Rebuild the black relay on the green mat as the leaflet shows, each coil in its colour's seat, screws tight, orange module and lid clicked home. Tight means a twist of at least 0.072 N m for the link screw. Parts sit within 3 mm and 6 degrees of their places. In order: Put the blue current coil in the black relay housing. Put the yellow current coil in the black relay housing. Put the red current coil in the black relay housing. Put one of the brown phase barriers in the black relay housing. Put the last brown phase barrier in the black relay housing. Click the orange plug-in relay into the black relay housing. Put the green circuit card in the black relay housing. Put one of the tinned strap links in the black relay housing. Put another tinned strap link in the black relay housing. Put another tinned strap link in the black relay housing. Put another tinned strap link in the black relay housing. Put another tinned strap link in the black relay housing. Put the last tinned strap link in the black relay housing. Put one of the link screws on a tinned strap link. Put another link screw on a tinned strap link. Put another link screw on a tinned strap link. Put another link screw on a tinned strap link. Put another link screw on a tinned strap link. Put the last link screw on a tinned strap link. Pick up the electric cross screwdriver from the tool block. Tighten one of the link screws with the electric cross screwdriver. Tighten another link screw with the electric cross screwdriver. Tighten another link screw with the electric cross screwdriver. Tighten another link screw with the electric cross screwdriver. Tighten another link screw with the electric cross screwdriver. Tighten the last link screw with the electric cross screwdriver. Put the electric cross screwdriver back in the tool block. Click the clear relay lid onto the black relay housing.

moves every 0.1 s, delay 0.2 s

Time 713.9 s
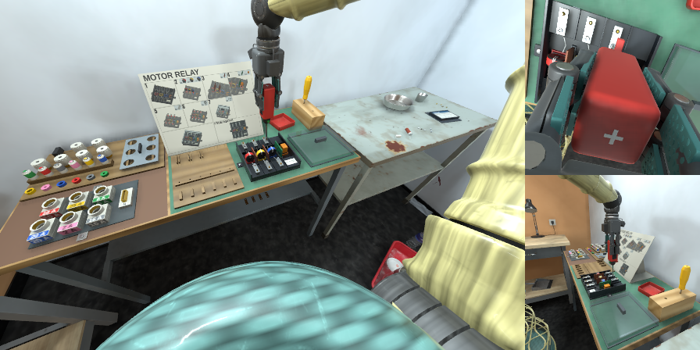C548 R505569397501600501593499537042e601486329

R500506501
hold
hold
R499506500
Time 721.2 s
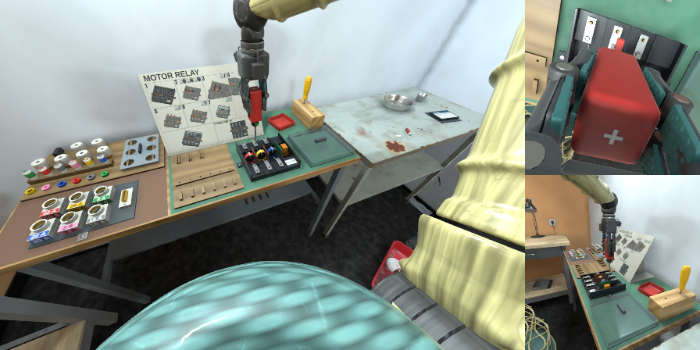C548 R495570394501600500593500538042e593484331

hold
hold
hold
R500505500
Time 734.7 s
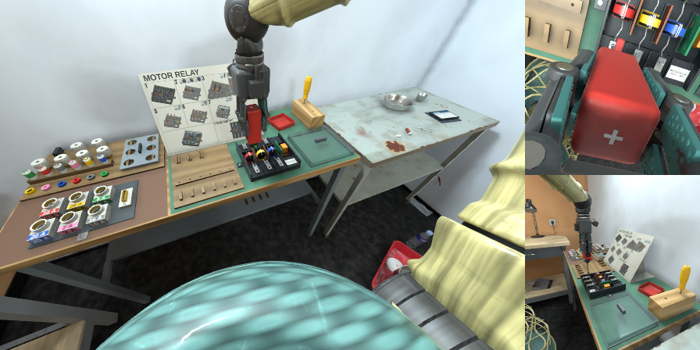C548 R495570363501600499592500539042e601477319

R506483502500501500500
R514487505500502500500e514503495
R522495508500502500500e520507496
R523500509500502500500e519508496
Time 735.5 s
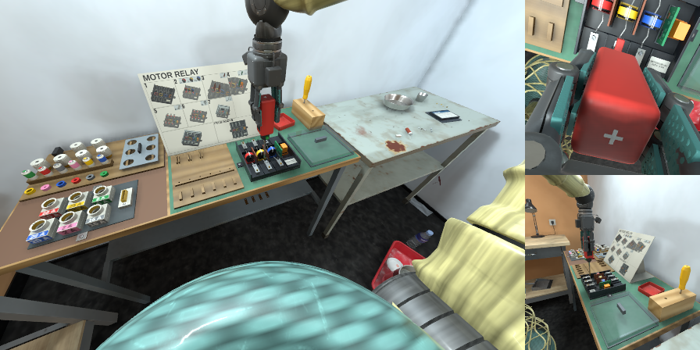C548 R505565366500600499593501537042e610480315

hold
hold
R499501499
R500504499
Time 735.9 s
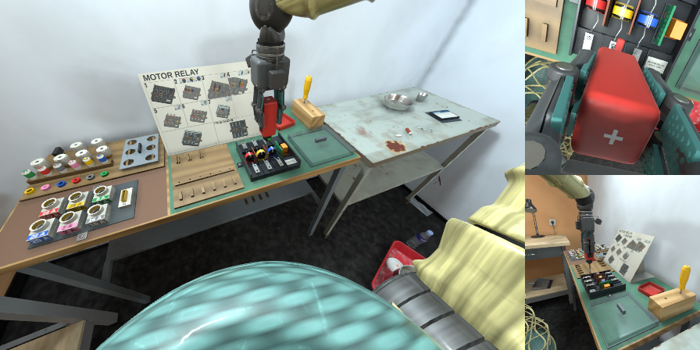C548 R505566367500600500593500536042e610480315

R500506499
R500506499
R499505499
R499506500
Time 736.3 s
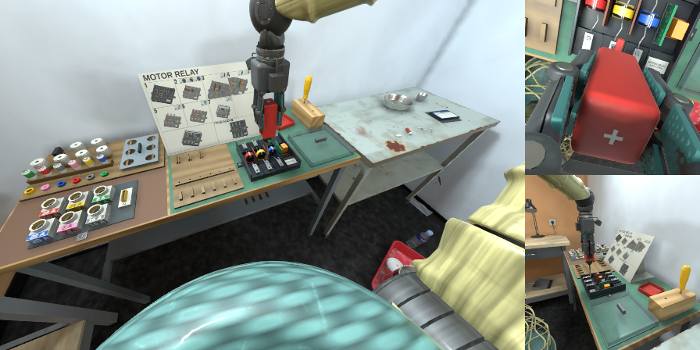C548 R506568366500600499593500536042e610480315

R499507501499500500500
hold
R500507500
hold
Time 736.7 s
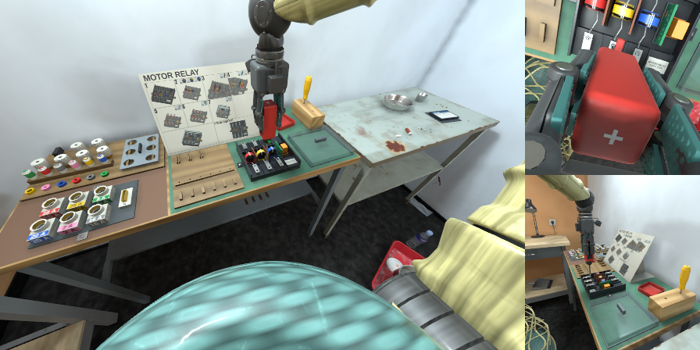C548 R505568367501600500593500536042e609480316

hold
R500507500
hold
R500507500
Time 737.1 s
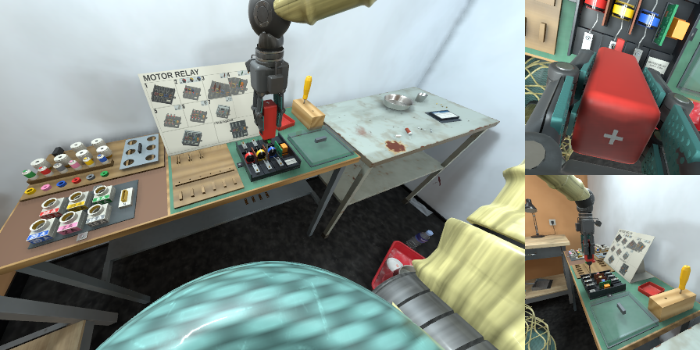C548 R505568367501600500593500536042e609480316

R500507500
hold
R500507500
hold
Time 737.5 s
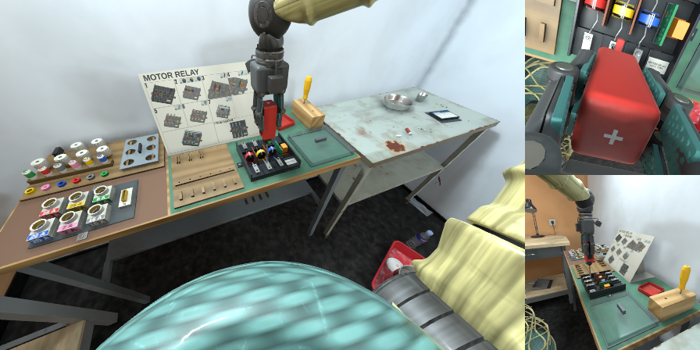C548 R505569367500600500593500536042e610480316

R500507500
hold
R500507500
hold
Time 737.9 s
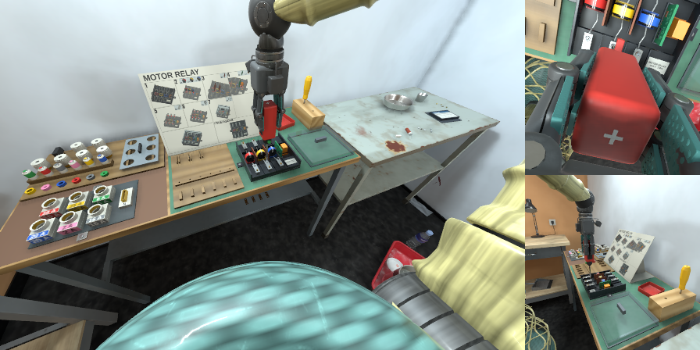C548 R505569367500600500593500536042e610480316

R500507500
hold
hold
hold
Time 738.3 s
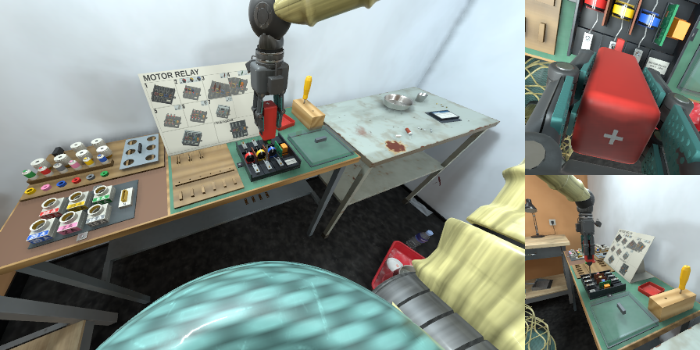C548 R505569367500600500593500536042e609480316

R500507500
hold
hold
hold
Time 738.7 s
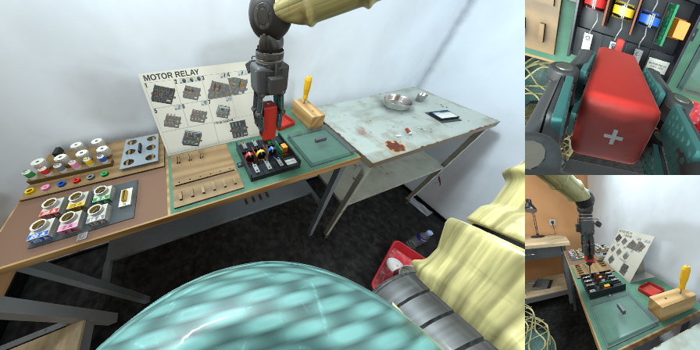C548 R505569367500600500593500536042e609480316

hold
hold
hold
hold
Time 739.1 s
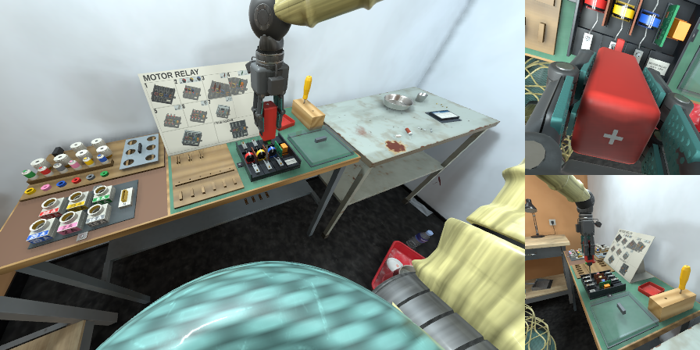C548 R505569367500600500593500537042e610480316

hold
hold
hold
hold
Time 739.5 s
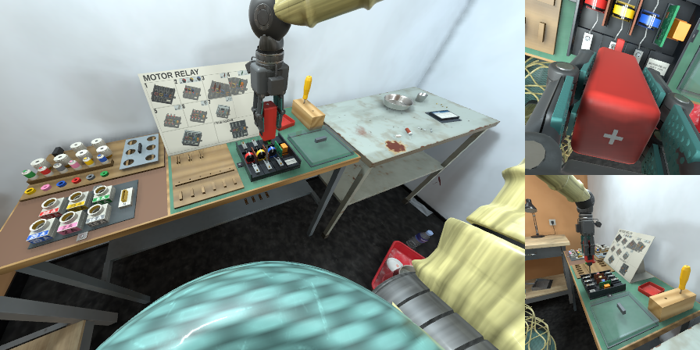C548 R505569367500600500593500538042e610480316

hold
hold
hold
R500503500499499500500
R500499500499497500500
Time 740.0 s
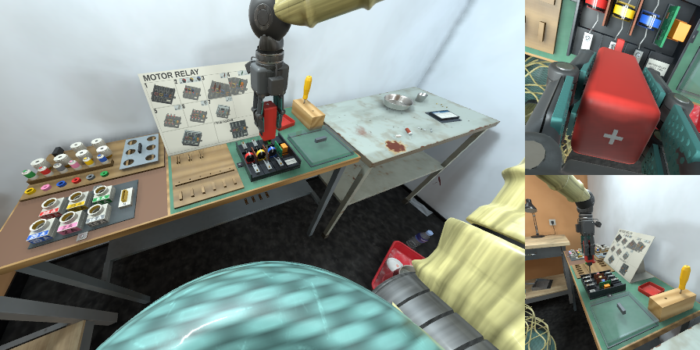C548 R505569367500600500592500538042e610480316

R500492500e504502501
R501485499500499500500
R507484502500500500500
R513489505500502500500
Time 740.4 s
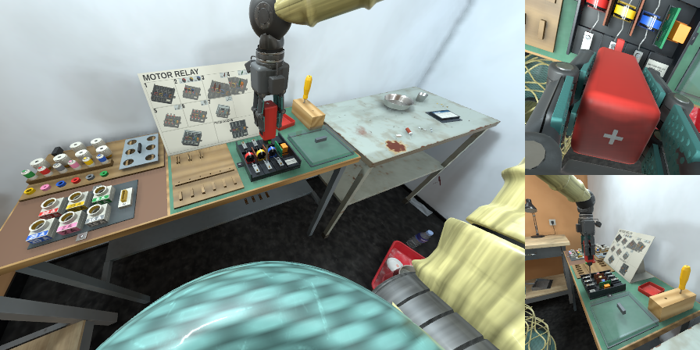C548 R506568367500600499591500541042e611481316

R520495508500503500500
R523500509500503500500e517508496
R517504506e514508499
R509506504e507505500
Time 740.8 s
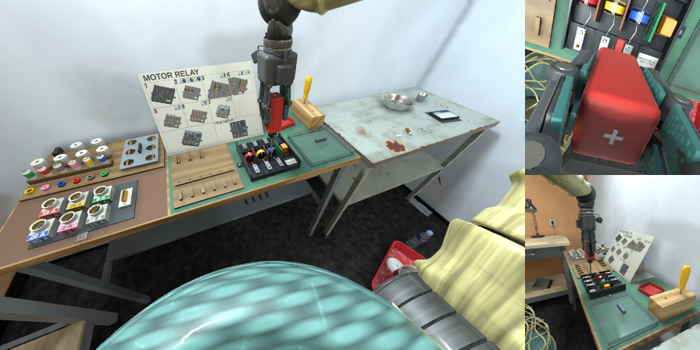C548 R511564369500600499592501539042e615482314

R503504501500501499500e501502500
hold
hold
hold
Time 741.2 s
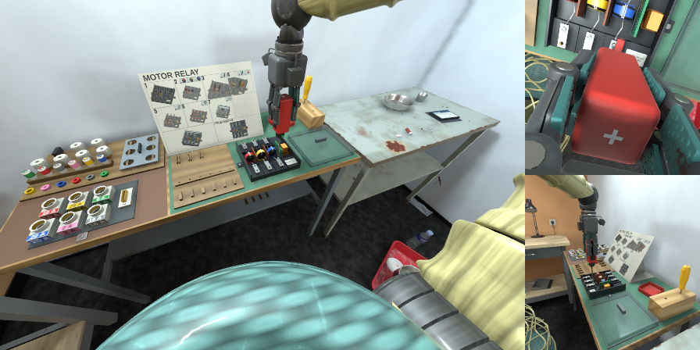C548 R516566371500600499593500536042e619484313

R499501500
R499504500
R499506500
R500506500
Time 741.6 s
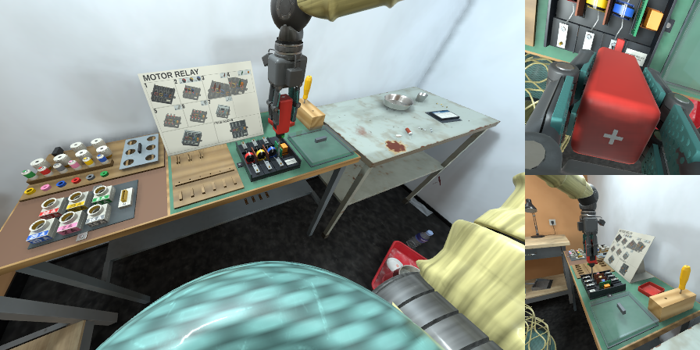C548 R516567371500600499593500536042e619484314

R500505500
R500506500
R500507500
hold
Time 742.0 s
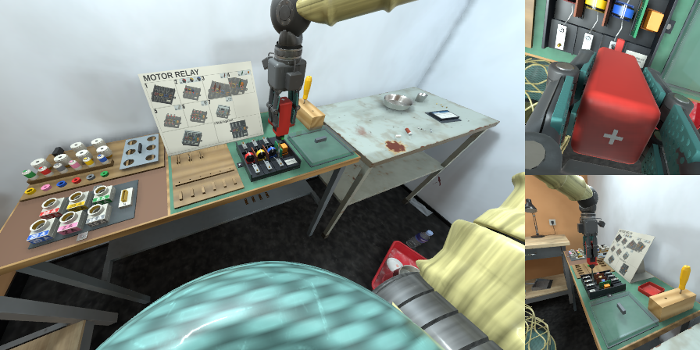C548 R516568371500600499593500536042e618484314

hold
hold
R500507500
hold
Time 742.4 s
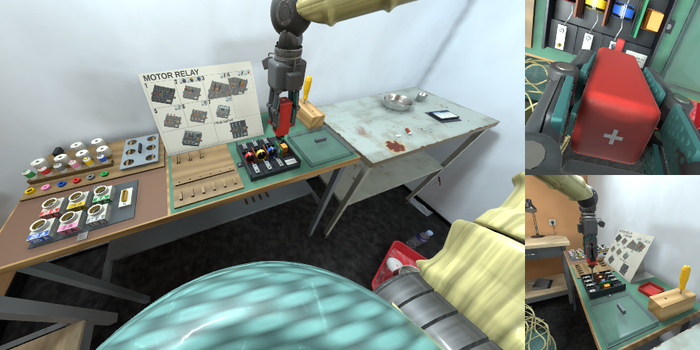C548 R516568371500600499593500536042e618484314

R500507500
hold
hold
R500507500
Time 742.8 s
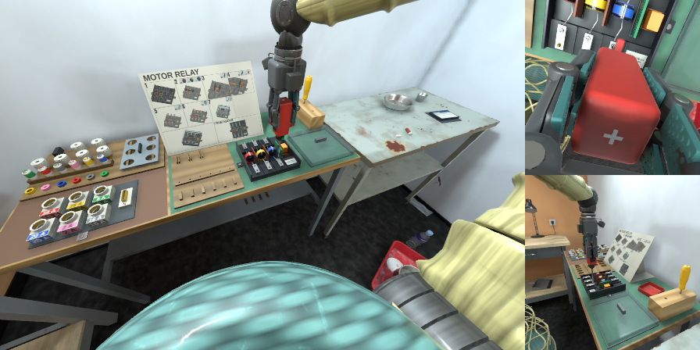C548 R516569371500600500593500536042e618484314

hold
hold
hold
R500507500
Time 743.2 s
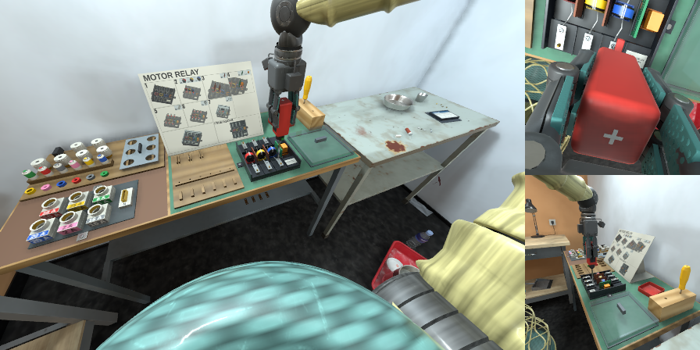C548 R516569371500600500593500536042e618484314

hold
hold
hold
hold
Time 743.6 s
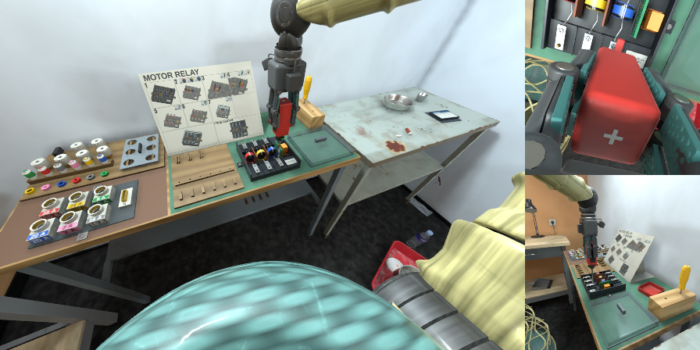C548 R516569371500600500593500536042e618484314

R500507500
hold
hold
hold
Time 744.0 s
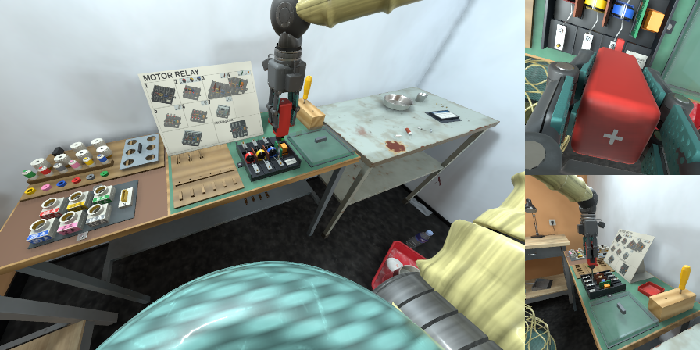C548 R516569371500600500593500536042e618484314

hold
hold
hold
hold
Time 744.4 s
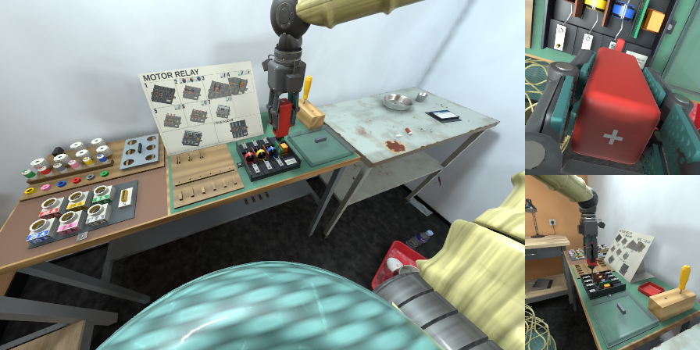C548 R516570371500600499593500537042e618484314

hold
hold
hold
hold
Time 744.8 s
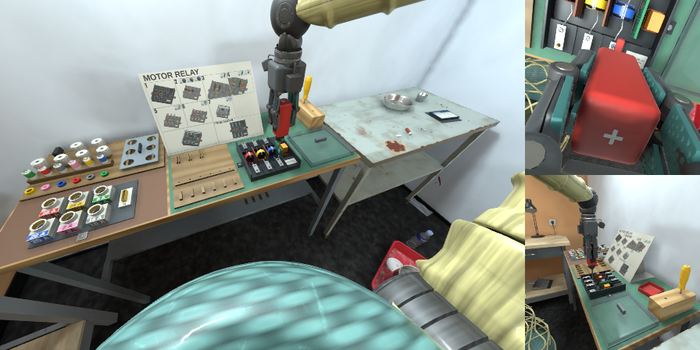C548 R516570371500600499593500537042e618484315

hold
hold
hold
hold
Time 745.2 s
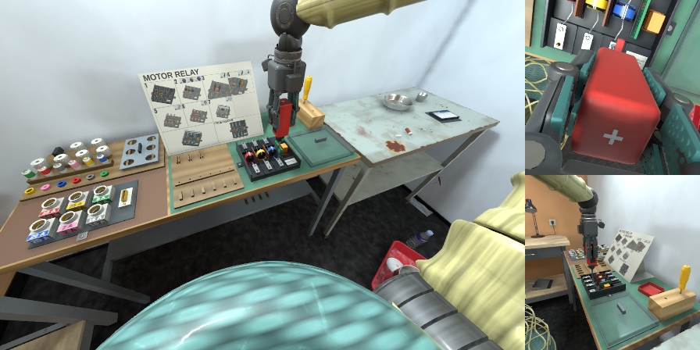C548 R516570371500600499592500538042e619485315

hold
R500503500500499500500
R500499500500497500500
R500492500499497500500
R500484502500499500500e502499499
R504478508500504500500e502498496
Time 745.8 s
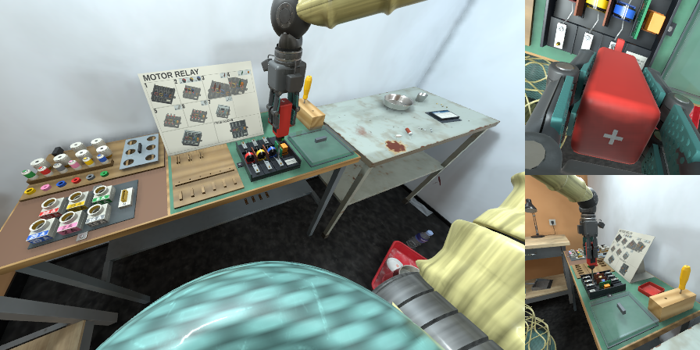C548 R516569371500600499592500540042e619485314

R509479515500510500500e501497495
R514485523500514500500
R516491527500517500500
R516494529500519500500
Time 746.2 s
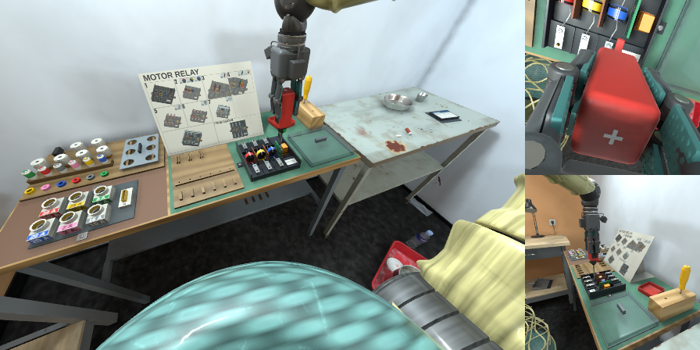C548 R519561375500600499595501532042e620484313

R517496529501519499500
R517497529501518499500e496499502
R517496529501519500500e497500504
R517497529500519500500e495499504
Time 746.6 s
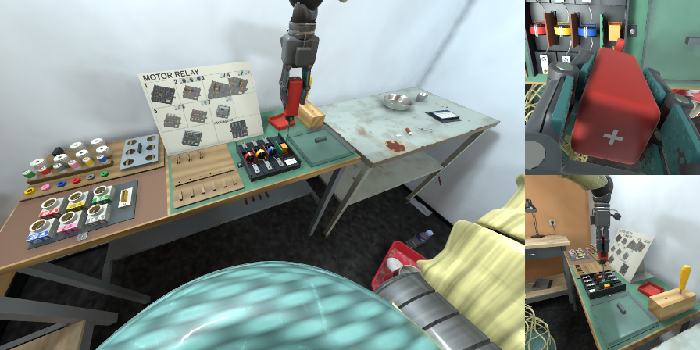C548 R527560388500600499600500504042e618483313

R517497529500519499500e493498504
R517497529500518499500
R517497529501518500500
R517498529501519500500
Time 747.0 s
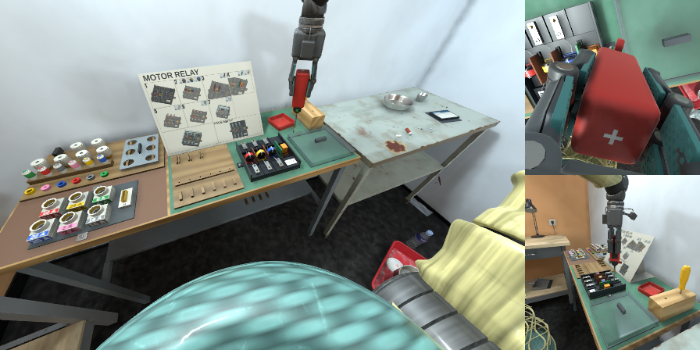C548 R534559401500600498597500476042e615483315

R517497529500519499500
R517497529500519499500e491501509
R516497528501518500500
R518498528501518500500
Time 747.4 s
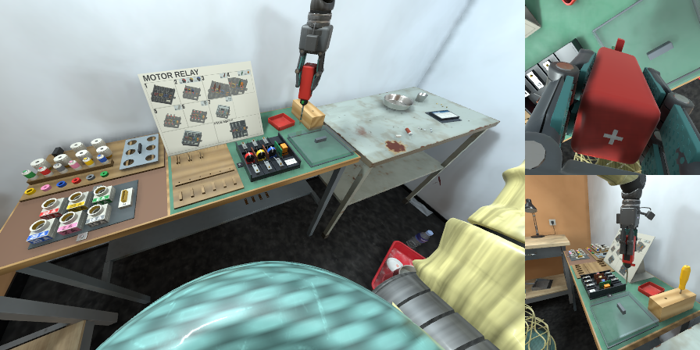C548 R542558414500600498586499450042e611483319

R517497529500518500500
R516496529500519499500
R516497529501519499500e488504512
R517497529501519500500
